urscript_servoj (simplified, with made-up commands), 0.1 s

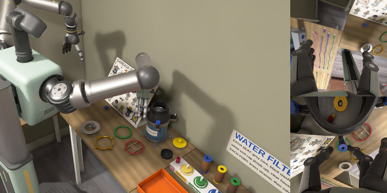R joints 114 45 -122 102 -72 14 -71, 535 -283 200, 0 1 -100, -82 -58 -1, 34, tips 0 -24 145, 23 102 129, 0 28 147, -23 103 129. L joints 140 41 -126 114 -75 33 -114, 476 235 349, 0 0 -100, 0 -100 0, 126, tips 0 76 145, 23 -74 147, 0 -74 147, -23 -74 147. Torso joints 776. Base. Camera -437 -1033 1201, 64 48 -60, 64 -76 7
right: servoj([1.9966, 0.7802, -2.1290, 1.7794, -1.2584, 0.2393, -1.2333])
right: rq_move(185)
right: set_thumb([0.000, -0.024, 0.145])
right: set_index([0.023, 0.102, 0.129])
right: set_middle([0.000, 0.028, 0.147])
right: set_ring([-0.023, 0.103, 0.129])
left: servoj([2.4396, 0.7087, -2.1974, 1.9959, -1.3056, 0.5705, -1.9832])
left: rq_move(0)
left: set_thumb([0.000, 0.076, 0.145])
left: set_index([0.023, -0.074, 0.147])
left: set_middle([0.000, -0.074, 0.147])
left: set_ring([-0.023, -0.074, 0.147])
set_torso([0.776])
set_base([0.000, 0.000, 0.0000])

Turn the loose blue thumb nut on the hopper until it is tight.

right: servoj([1.9921, 0.7747, -2.1177, 1.7994, -1.2557, 0.2336, -1.2051])
right: rq_move(201)
right: set_thumb([0.000, -0.024, 0.144])
right: set_middle([0.000, 0.019, 0.146])
right: set_ring([-0.023, 0.102, 0.129])
left: servoj([2.4379, 0.7068, -2.1981, 1.9923, -1.3052, 0.5707, -1.9849])
set_base([0.000, 0.000, 0.0006])
